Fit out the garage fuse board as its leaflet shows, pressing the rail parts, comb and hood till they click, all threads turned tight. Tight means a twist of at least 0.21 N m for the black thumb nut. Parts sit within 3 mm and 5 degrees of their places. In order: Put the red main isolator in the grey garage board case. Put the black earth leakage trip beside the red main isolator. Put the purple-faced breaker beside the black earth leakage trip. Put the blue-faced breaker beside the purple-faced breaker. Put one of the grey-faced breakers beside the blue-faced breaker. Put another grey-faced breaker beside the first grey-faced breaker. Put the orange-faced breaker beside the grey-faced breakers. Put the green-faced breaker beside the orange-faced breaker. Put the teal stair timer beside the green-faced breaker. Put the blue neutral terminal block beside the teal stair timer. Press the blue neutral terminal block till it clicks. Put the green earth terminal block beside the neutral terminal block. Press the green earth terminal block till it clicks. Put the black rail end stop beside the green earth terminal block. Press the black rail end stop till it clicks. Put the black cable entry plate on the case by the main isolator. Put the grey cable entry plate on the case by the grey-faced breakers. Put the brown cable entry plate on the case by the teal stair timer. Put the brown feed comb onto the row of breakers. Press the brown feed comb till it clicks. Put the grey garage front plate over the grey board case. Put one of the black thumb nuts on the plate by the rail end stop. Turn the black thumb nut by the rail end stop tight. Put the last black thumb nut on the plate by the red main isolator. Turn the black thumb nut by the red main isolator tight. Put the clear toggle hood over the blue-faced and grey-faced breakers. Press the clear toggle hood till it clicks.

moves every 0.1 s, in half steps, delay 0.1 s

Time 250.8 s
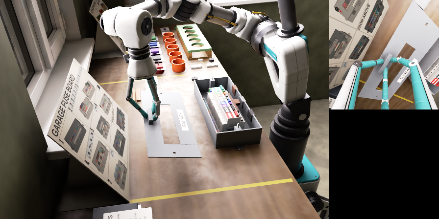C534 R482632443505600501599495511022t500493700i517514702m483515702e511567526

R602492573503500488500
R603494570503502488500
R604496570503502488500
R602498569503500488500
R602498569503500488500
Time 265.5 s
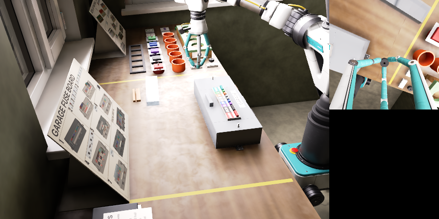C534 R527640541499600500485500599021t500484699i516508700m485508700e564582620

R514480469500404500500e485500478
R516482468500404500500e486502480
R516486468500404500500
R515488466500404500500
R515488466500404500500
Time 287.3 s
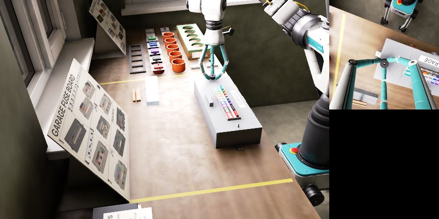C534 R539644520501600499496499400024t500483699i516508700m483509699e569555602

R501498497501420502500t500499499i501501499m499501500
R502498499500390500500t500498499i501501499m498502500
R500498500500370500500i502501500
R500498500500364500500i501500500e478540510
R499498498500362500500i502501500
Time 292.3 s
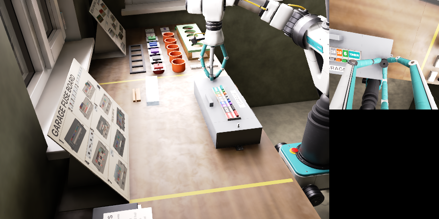C534 R539644519500600501534499594021t500484698i514509699m486511699e558577605

R500496500500638500500t500526490i469479484m530477484
R500496500500638500500
R500496500501640502500e517468503
R500496500501640502500
R502496499501640502500
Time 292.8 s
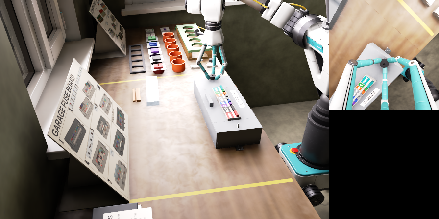C534 R539644519501600500599499515020t500484698i514509699m486511699e561571605

R502496499500640500500e517470498
R502496499500640500500
R502496499500640500500
R502496499500640500500
R502496499500640500500m528476485e520466490
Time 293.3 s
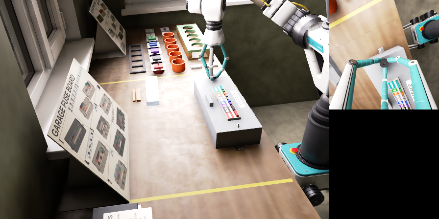C534 R539644519501600499551499414020t500484698i514508699m487511699e566561604

R502496499500632500500
R502496499501592502500
hold
hold
hold
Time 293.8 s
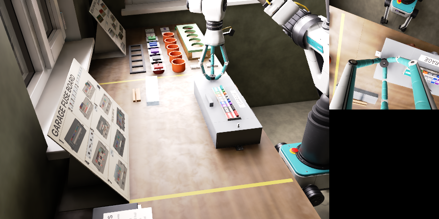C534 R539644519500600499491499400020t500484698i514508699m487510699e569556603

hold
R503496501500496500500t500514496i483489494m514487494
R503496501502490499500t500499500i500500501m500500501
R501496502502474499500i501500500m499500500
R500498500502456499500t500498499i501500499m499500499
R502498499500422500500t500498500i501500499m499500499e486524509
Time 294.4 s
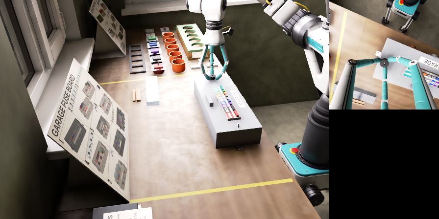C534 R539644520500600500500500400025t500482699i516510700m485512700e569556603

R502498499500390500500t500497500i501499499m499501499
R501498497500370500500i502500499m498502500
R501498497500364500500e478540509
R501498497500362500500i501501500
R501498497500362500500t500498501i501501501m498500501
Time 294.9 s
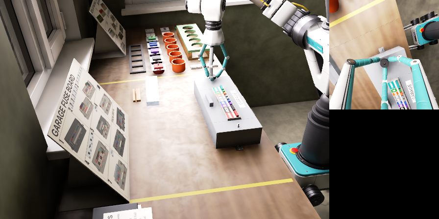C534 R539644520501600500577499436030t500479698i519510698m483513699e565563604

R500498496500360500500i501501501m498499501e481536507
R501498497500360500500t500498501
R503498496500360500500i501501500m499499500
R503498496500362500500t500499500e483532502
R503498496500362500500m499500500
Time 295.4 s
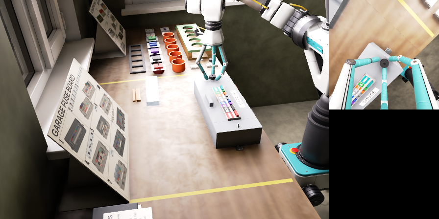C534 R539644519501600501588499547034t500477699i521512699m480512700e560572605

R503496496498360501500m499500500
R505498497498360501500e488534508
R504498498500360500500
R504498498501362502500
R505498496501362502500e489528501
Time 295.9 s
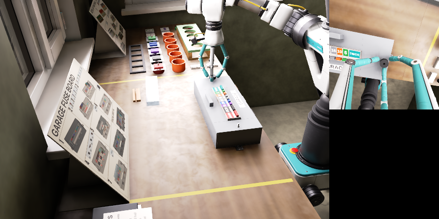C534 R539644519500600500500500600035t500477699i521512699m479512700e557578605

R504498498500362500500
R504498498500360500500
R504498500500360500500e493526503
R503498501500360500500
R504496500500362500500
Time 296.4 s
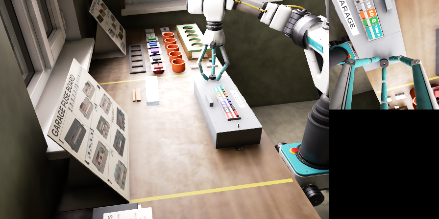C534 R539644519500600500418500557035t500477699i521512699m479512700e556583605

R502498499500362500500e492528502
R502498499500360500500
R502498499500360500500
R502498499500360500500e495524503
R502498499500370500500
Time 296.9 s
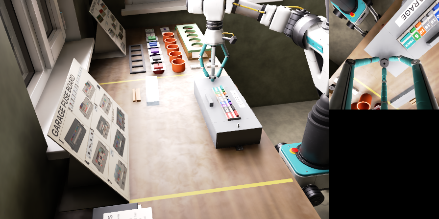C534 R539644519500600499411500455035t500477699i521512699m479512700e554588606

R502498499501408502500
hold
hold
hold
hold
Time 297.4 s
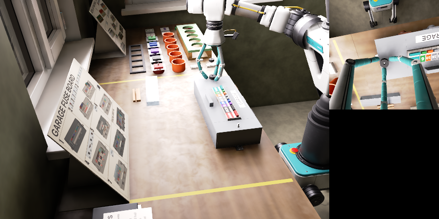C534 R539644519500600499444499417035t500477699i521512699m479512700e553591605

R502498499500504500500t500502500i498499500m503498500
R502498499500510500500t500505500i496498500m505497500
R504498498500522500500i496498500
R503496496500538500500t500505500i496498500m505497500
R503496496500572500500t500504500i496497500e504490505
R503498496500606500500t500504499i495497499m506496498
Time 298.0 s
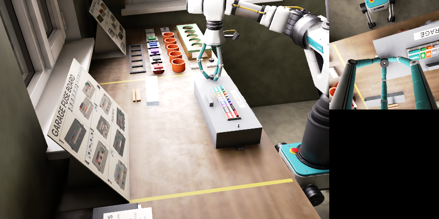C534 R539644519500600499435499424025t500482699i517510700m484510700e553590605

R503498496500628500500t500514495i483490493m518488492
R503498496500634500500t500524490i471484486m529481485e507482505
R503498496500636500500t500526489i467482484m533478483
R503496496500636500500t500522491i472484487m528480486e508478503
R503496496500636500500t500517494i479487491m521483490
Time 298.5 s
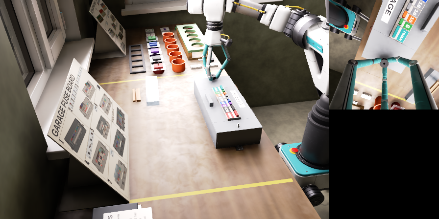C534 R539645519499600500401499516020t500484698i514509699m487510699e555585605

R501496497500636500500m521482490e508480503
R501496497500636500500
R500496496500636500500e509476500
R500496496500638500500
R501496497501638502500t500519493i477486490m523481488
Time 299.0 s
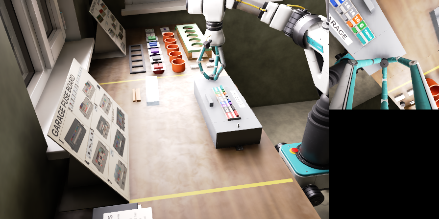C534 R539645519500600501465500594021t500484698i515509699m486510699e557579605

R499496498501636502500t500521492i474484488m526479486e511478504
R499496498499636503500t500524491i471482486m530477484
R499496498498636501500t500525490i469481485m531476483
R499496498498638501500i470481485e513474505
R499496498500638500500
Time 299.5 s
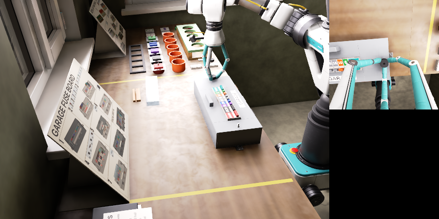C534 R539645519500600500564500577020t500484698i514509699m486510699e559574605

R500496500501636502500
R500496500500636500500e515472499
R500496500500634500500
R500496500500622500500
R500496500501604502500m529474483
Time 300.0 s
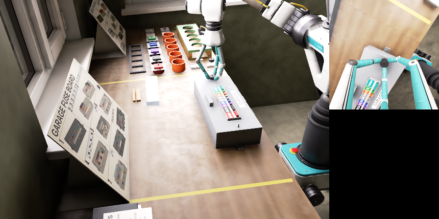C534 R539645519501600500600499493020t500484698i515509699m487510699e562568605

R501496502501580502500
R501496502500558500500i467484485m526472484
R501496502500534500500
Rm526471484
hold
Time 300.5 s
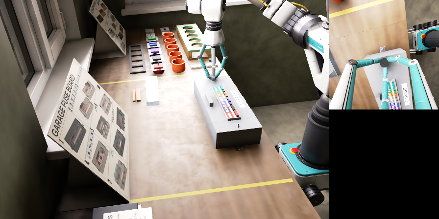C534 R539645519501600499578499438020t500484698i516507699m488511699e564565605

Ri466485485m526470484
hold
R501496502502506499500t500530487i461482480m531466479
R501496502502526499500t500539481i451476471m542461469
R503496501501546502500t500540480i449475469m543460467e506488495
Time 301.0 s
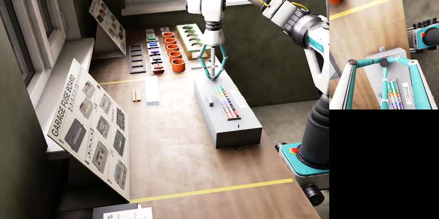C534 R539645519501600499577499437020t500484698i515508699m488511699e564565605

R503496501501542502500t500541480i449475468m544459466
Rt500542480i449472468m546459465
Rt500543478i450470467m549460463
Rt500542479
hold
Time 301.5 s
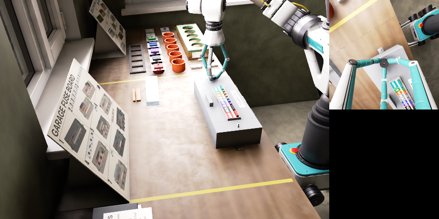C534 R539645519500600500561499421019t500485698i512510698m486509699e565563605

R500494500500504500500
R500494500500524500500
R500494500500544500500i451469467
R500494500501540502500
hold
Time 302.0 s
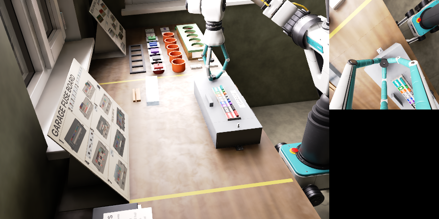C534 R539645519501600499548499412019t500484698i513509698m486509699e565562605

R501496502503508501500
hold
Rt500544478m550460462
R501494502500504500500
R501494502500526500500i450469466e504494500
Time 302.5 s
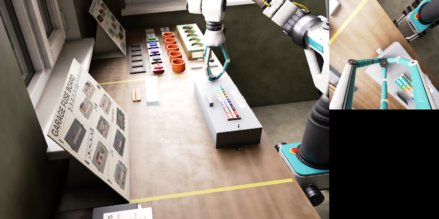C534 R539645519500600500542500409019t500484698i513509698m487509699e566561604

R501494502500546500500t500543478
R503494501500542500500i450470467m549459462
hold
hold
hold
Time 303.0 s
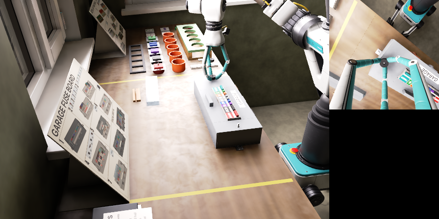C534 R539645519500600499521499402019t500484698i515507698m488510699e567559604

Rt500544478m547457462
R503494501503504501500
R503494501503526501500
R503494501502546499500
R504494503500540500500i449473467m546456462
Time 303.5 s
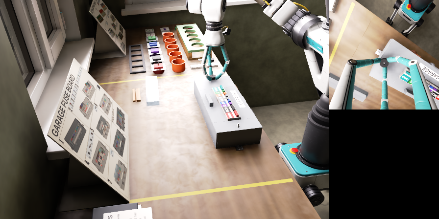C534 R539645519500600500512500401019t500484698i515507698m488510699e567559603

R504496503500522500500
hold
Ri448475467m545455462
hold
R503494501502504499500
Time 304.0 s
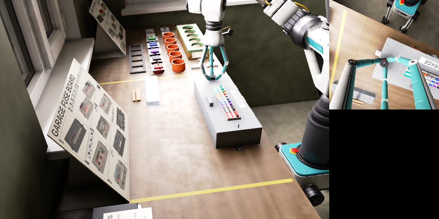C534 R539645519500600499499499400019t500484698i515507698m488510699e568558603

R503494501502518499500
R504494500502532499500i448475468m545454462e506488495
R505494502501530502500
hold
Ri448476468m544453461
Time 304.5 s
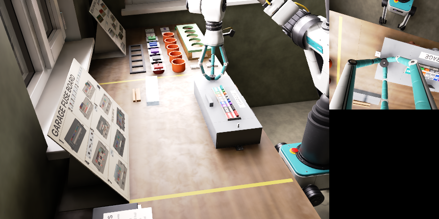C534 R539645519500600499484499401019t500484698i515507698m488510699e569556603

hold
hold
R504494500502518499500i448477468m544452461
R504494500502534499500
R504494500500532500500
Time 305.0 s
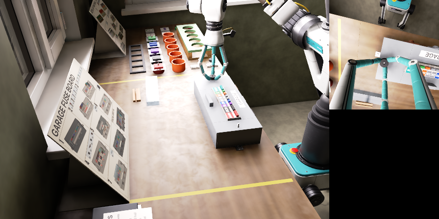C534 R539645519500600500475500403019t500484698i515507698m488510699e570555602

R505494502500518500500
hold
hold
R504494500502498499500t500534485i459481478m540463471
R504494500502492499500t500512496i485494495m513487494
R504496500500478500500t500499500i500500501m499500500
